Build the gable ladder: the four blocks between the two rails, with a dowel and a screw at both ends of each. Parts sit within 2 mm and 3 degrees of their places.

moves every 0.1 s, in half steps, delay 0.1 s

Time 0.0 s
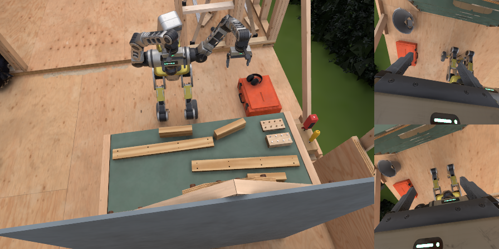C558 R468756499500600500400500493110e415736534 L562766510500600500400500493110e552740575

hold
R500498500 L500498500
R500490500e500490500 L500490500e500490500
R500480500e500480500 L500480500e500480500
R500472500e498468500 L500470500e500470500
R500464500e500462500 L500464500e500462500
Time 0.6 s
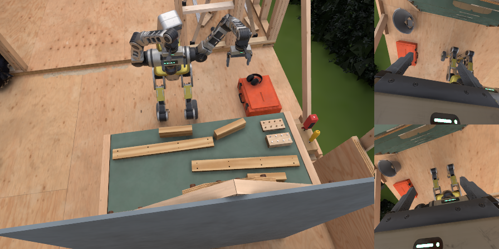C558 R468753499500600500400500493110e415732534 L562763510500600500400500493110e551737575

R500454500e504458499 L500456500e500458498
R500446500e516456512 L500448500e497456496
R500450500e514454514 L500448500e497456496
R500454500e505456505 L500454500e498456498
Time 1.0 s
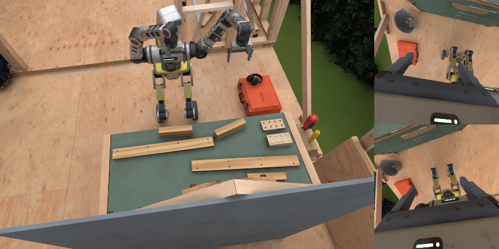C558 R468744499500600500400500493110e417726535 L562754510500600500400500493110e551730574

R500458500e497458496 L500460500e500458502
R500458500e497458496 L500460500e500458502
R500458500e500456502 L500458500e500458500
R500456500e503456506 L500456500e500458498
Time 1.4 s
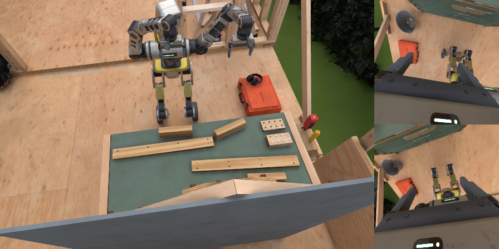C558 R468735499500600500400500493110e417716536 L562745510500600500400500493110e551720574

R500458500e500458498 L500458500e500458500
R500458500e500458500 L500458500e500458500
R500460500e498458498 L500458500e500458500
R500456500e500458502 L500458500e500458500
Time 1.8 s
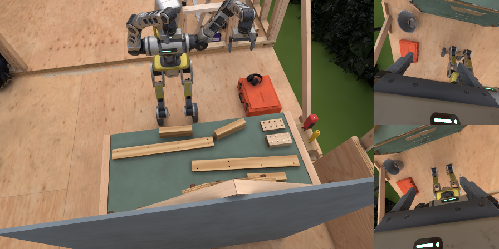C558 R468726499500600500400500493110e417707536 L562736510500600500400500493110e551711574

R500456500e502456502 L500456500e500456500
R500456500e502456502 L500456500e500456500
R500456500e500456502 L500456500e500456500
R500458500e498458498 L500458500e500456500
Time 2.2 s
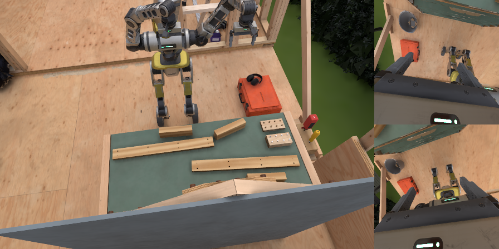C558 R468716499500600500400500493110e418698536 L562726510500600500400500493110e551702574

R502460500e497458496 L500460500e500458500
R500458500e498458498 L500458500e500458500
R500458500e498458498 L500458500e500458500
R500458500e500458500 L500458500e500458500
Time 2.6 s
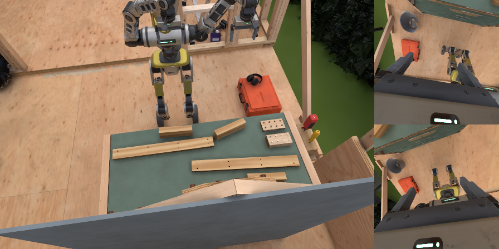C558 R468707499500600500400500493110e417689536 L562717510500600500400500493110e551693574

R500458500e500458500 L500458500e500458500
R500458500e497458496 L500458500e500458500
R500464500e488460486 L500464500e502460502
R500474500e484462488 L500474500e505464505
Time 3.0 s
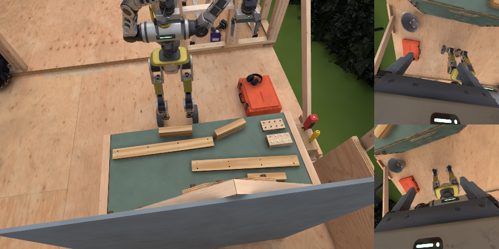C558 R468698499500600500400500493110e417680536 L562708510500600500400500493110e551684574

R500484498e492474497 L500484500e503478504
R500492500e498490502
hold
hold
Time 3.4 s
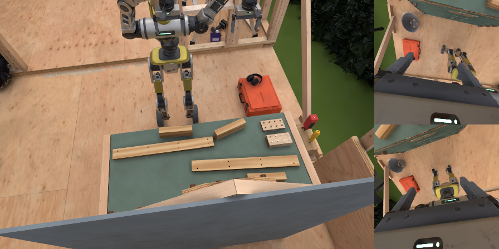C558 R468695499500600500400500493110e415674534 L562705510500600500400500493110e552679575

hold
L500500500
L504504499
L512514500498502502500
L520524501497506505500
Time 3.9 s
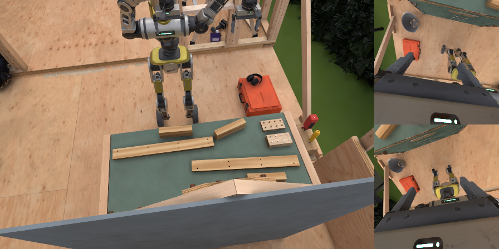C558 R468694499500600500400500493110e415674534 L562705510500600500400500493110e552679575

L529536502497508506500
L533546501495510507500e544538512
L534558499493512507500e553550515
L532566498491514509500e555558515
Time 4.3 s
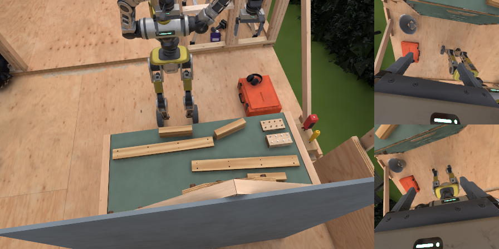C558 R468694499500600500400500493110e415674534 L567712510496600498400496498110e558684577

L529576494491518509500e554566513
L522584487489522510500e556576510
L511588480485524510500e553586507
L500590474483526510500e549592503
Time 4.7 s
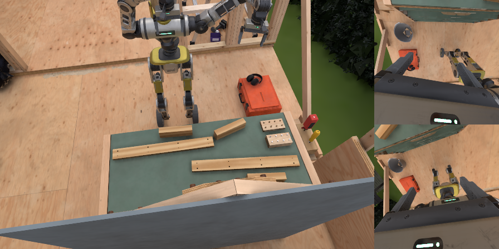C558 R468694499500600500400500493110e415674534 L574731508487599491402488514110e573703581

L487588467481528511500e544598494
L474584461479530509500e537602489
L462578457477530509500e528600484
L453568454475530508500
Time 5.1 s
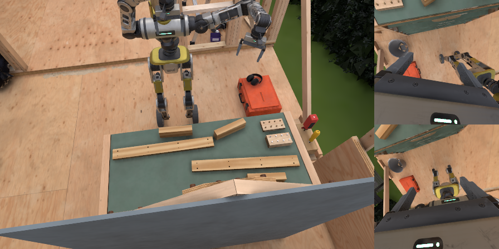C558 R468694499500600500400500493110e415674534 L571747502478596482407485533110e580719580

L445556453473530508500
L439546454473528506500
L437534456473526506500e500582470
L440524460475524506500e496572470
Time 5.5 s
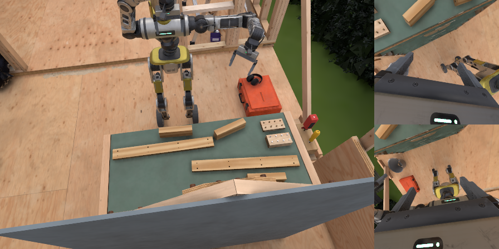C558 R468694499500600500400500493110e415674534 L560760492467590470418489556110e583739575

L443514466477520505500e492562469
L449508471480516505500e490552475
L460504477484512502500e491538479
L472504486488508502500
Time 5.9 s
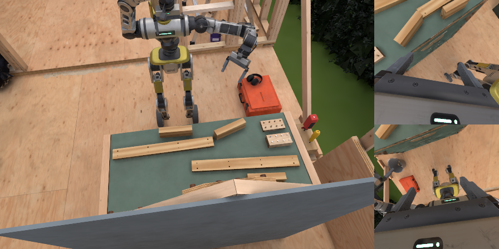C558 R468694499500600500400500493110e415674534 L548763485459582461427497569110e581753569

L483500492
L494500497498502500500
hold
hold
